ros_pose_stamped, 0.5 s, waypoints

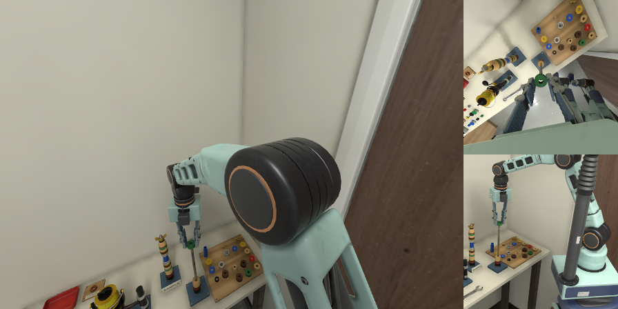R 369 392 297, 0 0 -100, 32 -95 0, 29. Base. Camera 10 156 800, 90 21 -38, 22 -97 0
pose: {position: {x: 0.3686, y: 0.3917, z: 0.2971}, orientation: {x: -0.986, y: -0.164, z: -0.002, w: 0.002}}
gripper: {position: 0.0294}
base: {forward: 0.0000, left: 0.0000, turn_left: 0.000}

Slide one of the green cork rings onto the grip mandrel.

pose: {position: {x: 0.3688, y: 0.3919, z: 0.2878}, orientation: {x: -0.986, y: -0.164, z: -0.003, w: 0.002}}
gripper: {position: 0.0263}
base: {forward: -0.0001, left: -0.0001, turn_left: 0.000}
